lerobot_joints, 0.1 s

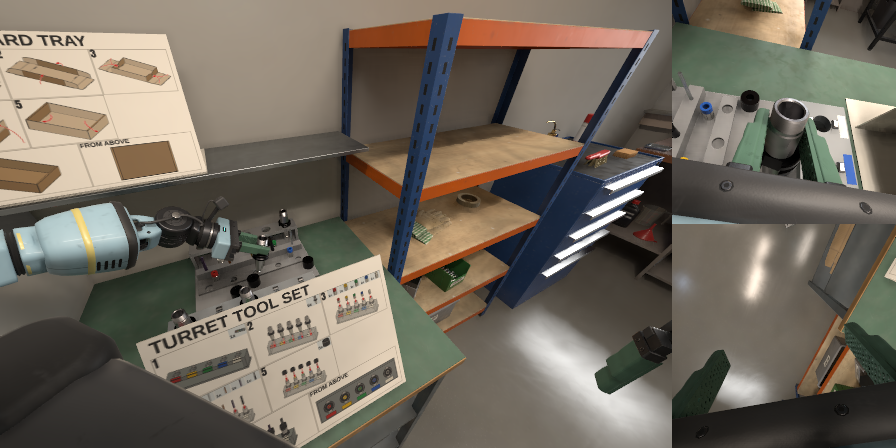R joints 91 63 -56 131 -76 111 -101, 320 -279 303, 0 1 -100, 17 99 1, 110. L joints 96 80 -103 98 -36 30 -70, 504 379 182, 56 -64 -53, -75 -67 1, 29. Torso joints 503. Base. Camera 116 30 604, 76 28 -59, 34 -94 0
{"right_j1.pos": 90.7, "right_j2.pos": 62.5, "right_j3.pos": -55.8, "right_j4.pos": 130.8, "right_j5.pos": -76.4, "right_j6.pos": 111.4, "right_j7.pos": -100.7, "right_grip.pos": 100, "left_j1.pos": 95.8, "left_j2.pos": 80.3, "left_j3.pos": -103.4, "left_j4.pos": 98.1, "left_j5.pos": -36.0, "left_j6.pos": 30.5, "left_j7.pos": -69.9, "left_grip.pos": 26, "t1.pos": 502.9, "forward.pos": 0.0, "left.pos": 0.0, "turn_left.pos": 0.0}

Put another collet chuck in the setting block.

{"right_j1.pos": 90.6, "right_j2.pos": 62.6, "right_j3.pos": -55.8, "right_j4.pos": 130.7, "right_j5.pos": -76.5, "right_j6.pos": 111.4, "right_j7.pos": -100.8, "right_grip.pos": 100, "left_j1.pos": 89.9, "left_j2.pos": 81.1, "left_j3.pos": -98.7, "left_j4.pos": 93.3, "left_j5.pos": -22.4, "left_j6.pos": 42.3, "left_j7.pos": -89.4, "left_grip.pos": 0, "t1.pos": 503.1, "forward.pos": 0.0, "left.pos": -0.1, "turn_left.pos": 0.0}
